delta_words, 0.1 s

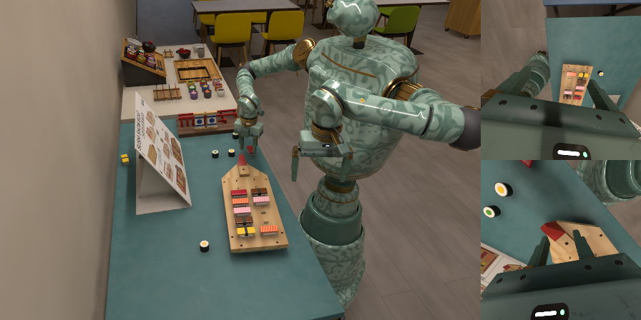R 43 810 1256, 1 100 0, 92 0 -40, 46. L 203 543 714, 0 100 0, -100 0 1, 110. Base. Camera 1713, 1 57 82, 100 -1 0

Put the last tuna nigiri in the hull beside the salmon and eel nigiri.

R right 6 down 8 away 63 ccw 16 L right 0 tipaway 0 B500500500
